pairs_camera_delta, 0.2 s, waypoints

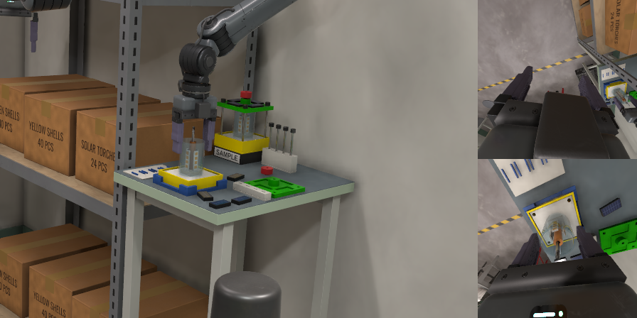R -111 -30 1895, -8 96 26, 83 -8 56, 72. L -551 -274 1925, -8 96 25, 97 1 25, 94. Base. Camera 1339, 8 -96 -25

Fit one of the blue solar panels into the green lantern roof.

R: position x=+0 y=+0 z=+0 | L: position x=+0 y=+0 z=+0
